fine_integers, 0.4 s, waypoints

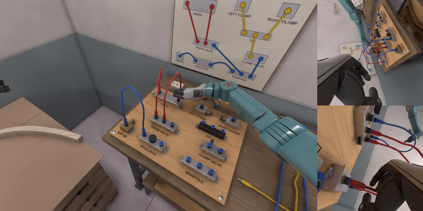R 663 -236 104, 86 31 -41, -27 95 15, 10, tips 18 29 106, 17 65 108, 6 44 74. L 519 321 334, 75 -15 -64, 20 98 0, 10, tips 18 -29 107, 18 -65 108, 6 -44 74. Base. Head -13 46. Camera 134 -18 583, 68 -15 -72, -22 -98 0
66346,-23583,10430,-1772,20021,3311,1037,1773,2900,10642,1747,6501,10768,621,4374,7404,51935,32111,33388,2209,22564,-1103,995,1773,-2927,10657,1760,-6484,10764,597,-4360,7378,0,0,0,-2188,8005

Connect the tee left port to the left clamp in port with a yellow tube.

64178,-24372,11848,-1773,20023,3309,391,1773,3409,10632,1848,5991,10767,617,4383,7429,51926,32153,33376,2209,22564,-1103,1000,1786,-2865,10647,1754,-6443,10757,567,-4396,7382,8,-21,2,-2186,8005
